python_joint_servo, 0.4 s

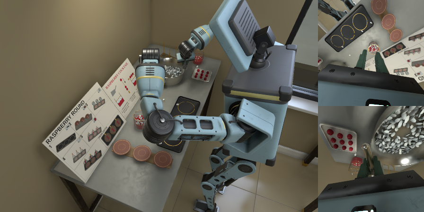R joints 113 51 -117 111 -111 91 -60, 452 -364 985, 12 -47 -87, 86 49 -14, 15. L joints 117 39 -83 102 105 -103 20, 438 181 1188, 0 -1 -100, 71 70 0, 25. Torso joints 499. Base. Camera 81 900 1970, 27 -62 -74, -91 -42 1
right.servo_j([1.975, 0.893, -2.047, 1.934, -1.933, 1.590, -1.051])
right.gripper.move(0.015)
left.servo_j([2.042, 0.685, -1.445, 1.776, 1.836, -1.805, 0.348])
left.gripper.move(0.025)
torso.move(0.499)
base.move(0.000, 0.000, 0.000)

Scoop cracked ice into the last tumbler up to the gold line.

right.servo_j([1.998, 0.887, -2.072, 1.932, -1.923, 1.578, -1.049])
right.gripper.move(0.000)
left.servo_j([2.044, 0.685, -1.444, 1.777, 1.837, -1.805, 0.348])
